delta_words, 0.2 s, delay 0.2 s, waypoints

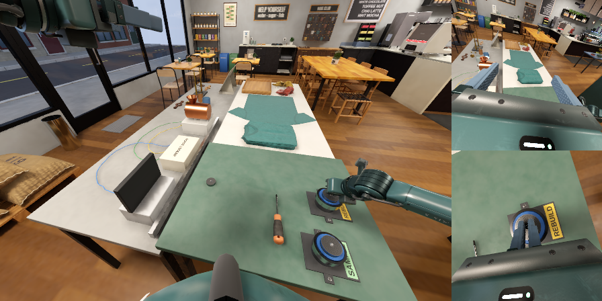R 401 484 362, 15 84 52, 96 1 -29, 8. L -175 -5 375, 47 17 87, 88 -1 -47, 110. Base. Camera 570, 0 62 79, 100 0 0

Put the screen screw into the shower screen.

R right 0 tipaway 0 open 12 L right 0 B500500500
